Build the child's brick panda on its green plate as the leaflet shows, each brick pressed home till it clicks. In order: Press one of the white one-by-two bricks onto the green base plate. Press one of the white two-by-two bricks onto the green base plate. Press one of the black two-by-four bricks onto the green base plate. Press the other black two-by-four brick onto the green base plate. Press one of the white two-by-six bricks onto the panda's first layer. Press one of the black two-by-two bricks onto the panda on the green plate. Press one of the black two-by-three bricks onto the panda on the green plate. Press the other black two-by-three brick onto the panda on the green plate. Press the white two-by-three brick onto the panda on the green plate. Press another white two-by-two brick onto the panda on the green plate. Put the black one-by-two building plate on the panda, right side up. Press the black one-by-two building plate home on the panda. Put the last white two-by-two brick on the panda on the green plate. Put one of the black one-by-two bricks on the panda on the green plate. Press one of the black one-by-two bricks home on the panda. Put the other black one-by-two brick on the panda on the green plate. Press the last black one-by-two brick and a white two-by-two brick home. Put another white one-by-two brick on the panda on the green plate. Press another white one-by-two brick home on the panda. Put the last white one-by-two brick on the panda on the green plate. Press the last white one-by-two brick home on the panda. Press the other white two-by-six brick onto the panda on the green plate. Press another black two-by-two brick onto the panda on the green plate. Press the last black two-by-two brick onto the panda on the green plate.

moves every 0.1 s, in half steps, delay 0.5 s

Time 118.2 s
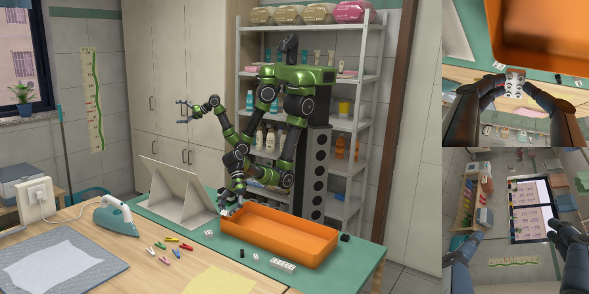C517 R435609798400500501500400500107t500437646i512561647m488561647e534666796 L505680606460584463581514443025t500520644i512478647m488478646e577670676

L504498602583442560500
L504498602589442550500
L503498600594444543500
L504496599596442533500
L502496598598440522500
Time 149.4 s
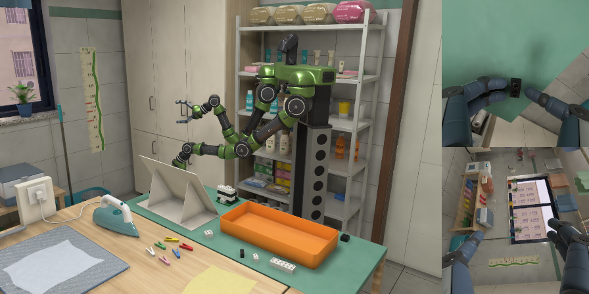C517 R435609798400500501500400500107t500437646i512561647m488561647e534666796 L437710754500600500402500518026t500522629i512479630m488479630e533643717

Lt500495500i500505500m500505500
Lt500495500i500505500m500505500
Lt500495500i500505500m500504500
Lt500495500i500505500m500505500
Lt500495500i500505500m500505500
Lt500499500i500501500m500501500
Lt500498498i500501499m500501499
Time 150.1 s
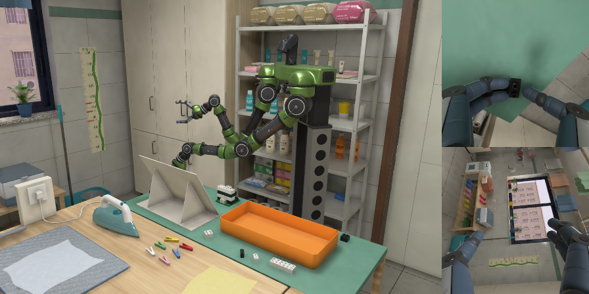C517 R435609798400500501500400500107t500437646i512561647m488561647e534666796 L437710754500600500402500518018t500518629i512483630m488483630e533643717

Lt500497497i500502498m500501498
Lt500496498i500503499m500503499
Li500503499m500503499
hold
hold
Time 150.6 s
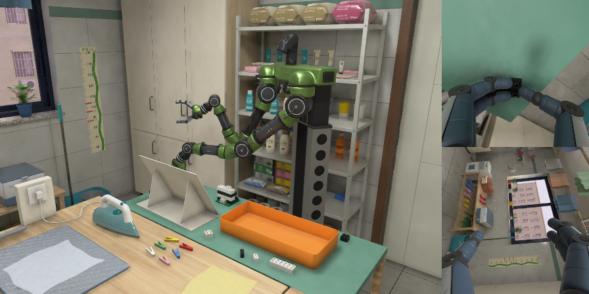C517 R435609798400500501500400500107t500437646i512561647m488561647e534666796 L437709754500600500402500518009t500513629i512487631m488487630e533643717

hold
hold
L503500499t500497499i500504499m500503499
hold
L503498499t500496498i500504498m500504498
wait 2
L504496498
hold
L501494498
L501492498
L501490498
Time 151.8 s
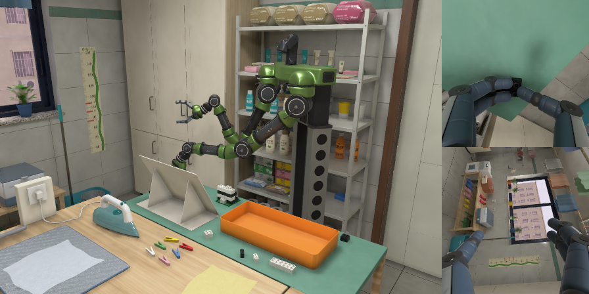C517 R435609798400500501500400500107t500437646i512561647m488561647e534666796 L437709754500600500402500518006t500511628i512487631m488487630e533643717

L504486498
L503480499
L503474499
L503474499
L501478498
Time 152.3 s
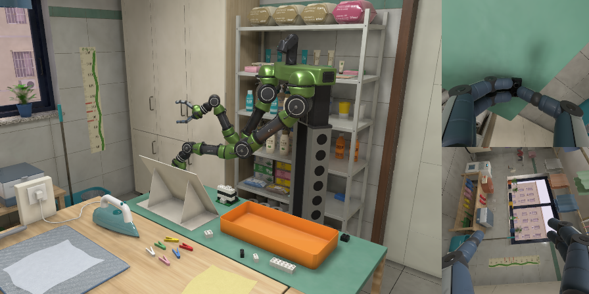C517 R435609798400500501500400500107t500437646i512561647m488561647e534666796 L437708754500600500402500518006t500511628i512488631m488487630e533643717

hold
L501492498
hold
hold
hold
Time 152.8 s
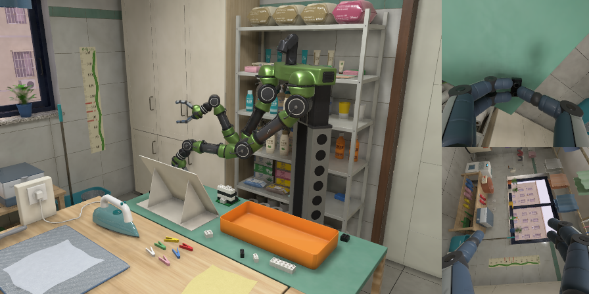C517 R435609798400500501500400500107t500437646i512561647m488561647e534666796 L437704754500600500402500518006t500511628i512488631m488487630e534643716

hold
L503482499
L503466499
L503454499
L504452498
L503464499
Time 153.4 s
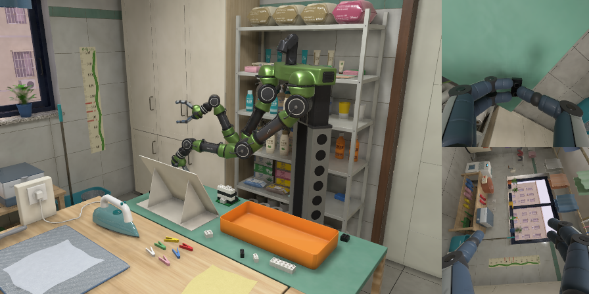C517 R435609798400500501500400500107t500437646i512561647m488561647e534666796 L437703754500600500402500518006t500511628i512488630m488488630e534643716

hold
hold
hold
L502498497
hold
